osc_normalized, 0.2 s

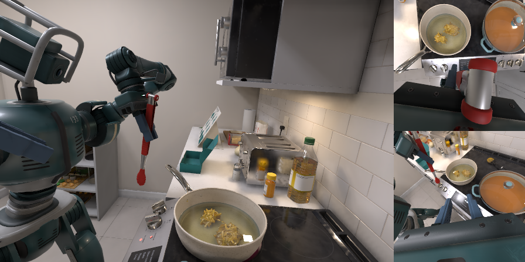R 401 -213 369, 30 73 -61, 93 -37 1, 36. L 392 71 318, 43 1 -90, 4 -100 1, 13. Base. Camera 691 -378 470, -34 91 -24, 93 36 6

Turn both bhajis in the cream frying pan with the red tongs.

[0.000, 0.000, 0.000, 0.000, 0.000, 0.000, 0.35, 0.000, 0.000, 0.000, 0.000, 0.000, 0.000, 0.85, 0.000, 0.000, 0.000]
